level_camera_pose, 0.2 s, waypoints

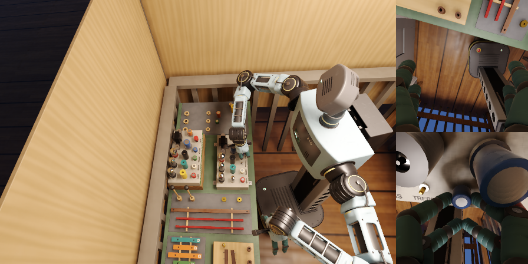R 106 1279 621, 20 98 1, -8 1 100, 19, tips 19 -18 131, 19 17 131, -19 7 127, -19 -6 127. L 165 1057 166, 0 100 0, -19 0 98, 112, tips 19 66 131, 19 -66 131, -19 -66 131, -19 66 131. Base. Camera 2176, -10 85 51, 99 12 0
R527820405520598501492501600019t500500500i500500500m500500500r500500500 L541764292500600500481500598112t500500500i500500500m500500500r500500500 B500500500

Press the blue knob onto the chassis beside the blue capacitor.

R527820405520598501492500600004t500520491i500472484m500484491r500516490
